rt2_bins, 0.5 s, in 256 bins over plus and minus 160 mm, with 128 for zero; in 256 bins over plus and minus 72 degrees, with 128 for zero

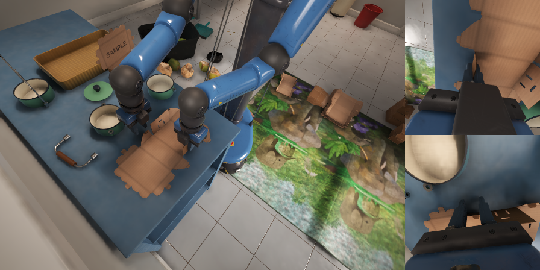R 599 -57 37, 0 -8 -100, -100 -7 0, 30. L 526 119 27, 1 0 -100, 8 -100 0, 5. Base. Camera 768 309 593, -46 -27 -85, -64 76 10

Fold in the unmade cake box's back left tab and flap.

0 128 128 128 128 128 128 174 128 128 128 128 128 128 174 128 128 128
